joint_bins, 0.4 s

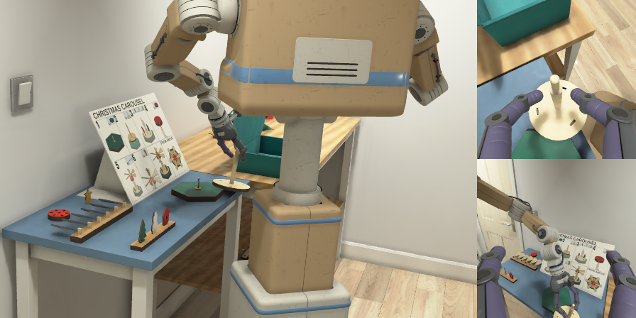R joints 31 38 -14 104 -65 26 139, 400 -113 1252, 12 99 -7, 99 -12 -2, 126, tips 0 -74 146, 0 74 147. L joints 58 12 -88 61 -35 -12 152, 476 15 915, 27 -50 -82, -88 -47 -1, 35, tips 0 26 146, 0 -25 147. Torso joints 680. Base. Camera -1459 659 1467, 91 -31 -27, -30 -95 7

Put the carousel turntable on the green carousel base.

128 128 128 128 128 128 128 255 128 128 128 128 128 128 128 128 128 127 128 128 128 38 128 120 128 128 135 128 128 128 128 128
